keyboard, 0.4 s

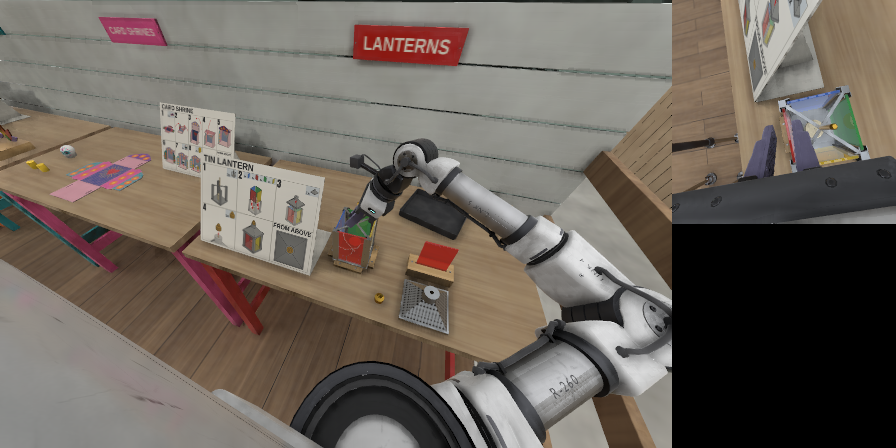R 43 404 419, -47 87 17, 33 0 94, 20. Base. Camera 1406, 0 71 70, 100 0 0

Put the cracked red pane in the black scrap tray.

> f42 x4
